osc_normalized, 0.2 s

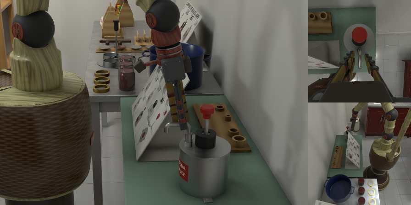R 493 -277 1006, 20 1 -98, 14 -99 2, 34. Camera 462 -1364 1510, -4 92 -39, 100 4 1

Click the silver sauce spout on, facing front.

[-0.151, -0.023, 0.141, 0.024, -0.078, 0.000, 0.10]
